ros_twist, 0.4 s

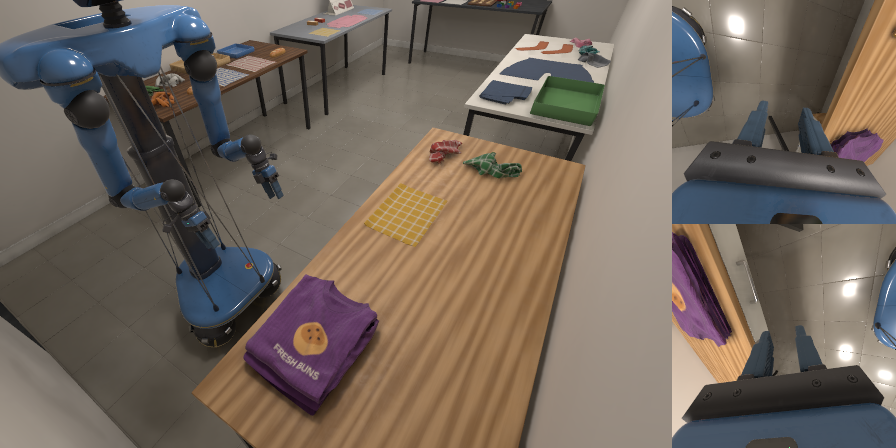R 414 -176 930, 50 0 -86, -86 0 -50, 33. L 419 155 931, 37 -1 -93, 93 0 37, 45. Base. Camera 1275 -601 1798, -43 59 -68, 83 56 -4

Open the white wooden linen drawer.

right_twist: {linear: {x: 0.072, y: -0.038, z: -0.034}, angular: {x: 0.00, y: -0.06, z: 0.01}}
right_gripper: {position: 0.033}
left_twist: {linear: {x: 0.000, y: 0.000, z: 0.000}, angular: {x: 0.00, y: 0.00, z: 0.00}}
left_gripper: {position: 0.045}
cmd_vel: {linear: {x: 0.000, y: 0.000}, angular: {z: 0.000}}
